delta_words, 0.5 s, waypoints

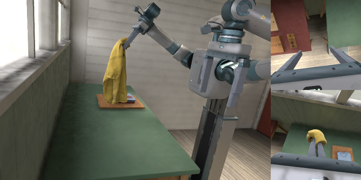R -56 65 1108, -53 83 -15, -27 -1 96, 5. L 281 150 576, 0 100 0, -28 0 96, 128. Base. Camera 590, 3 28 96, 99 -12 0

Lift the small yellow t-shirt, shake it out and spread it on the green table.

R right 8 down 46 away 3 tipaway 5 tipright 18 close 5 L right 0 tipaway 0 B500500500
